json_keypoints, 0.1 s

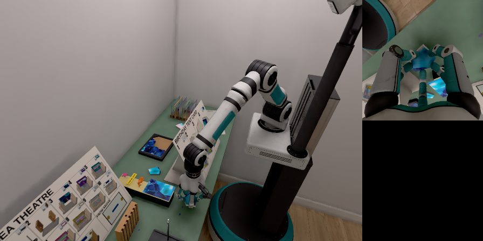R 341 522 58, 0 0 -100, 100 5 0, 41, tips 0 -27 145, 30 -10 146, 16 22 145, -17 25 146, -30 -11 146. Base. Camera 195 1098 841, 28 -79 -55, -93 -37 4
{"arm": {"points": [341.0, 522.6, 178.3, 310.7, 521.0, 58.3, 371.4, 523.9, 58.3], "thumb": [0.0, -27.1, 144.7], "index": [30.0, -10.1, 146.0], "middle": [16.5, 21.9, 145.3], "ring": [-17.3, 25.3, 146.2], "little": [-29.9, -11.0, 146.2]}, "base": [0.0, 0.0, 0.000]}

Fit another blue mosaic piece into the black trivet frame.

{"arm": {"points": [340.5, 520.4, 230.2, 318.8, 520.7, 110.0, 364.5, 523.7, 110.5], "thumb": [0.0, -22.7, 142.7], "index": [19.0, -6.6, 141.8], "middle": [11.4, 15.5, 142.0], "ring": [-11.7, 15.8, 142.1], "little": [-19.1, -6.6, 142.0]}, "base": [0.0, 0.1, 0.000]}
